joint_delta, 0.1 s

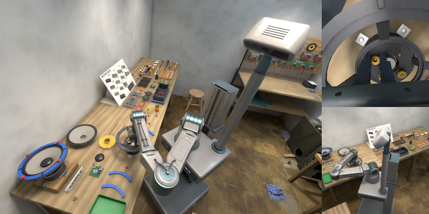R joints -33 89 -96 141 85 94 173, 326 -169 66, 1 1 -100, 98 -20 0, 14. Torso joints 505. Base. Camera 630 359 848, -52 -59 -62, -80 59 10

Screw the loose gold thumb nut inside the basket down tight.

R511607450502526607493486 T501 B500500499
